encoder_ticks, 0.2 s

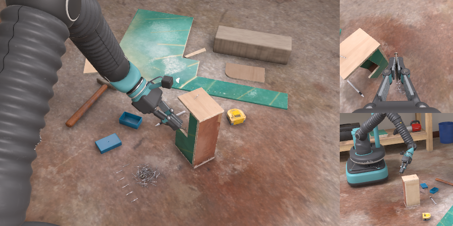R joints -44 48 100 -62 56 -39, 584 269 250, 48 -56 -67, -76 -65 0, 4. Torso joints 7. Camera 188 -277 982, 39 58 -72, 84 -54 3
1546,2599,3185,1340,2690,1608,4,7

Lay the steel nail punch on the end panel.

1568,2591,3108,1366,2723,1511,0,7
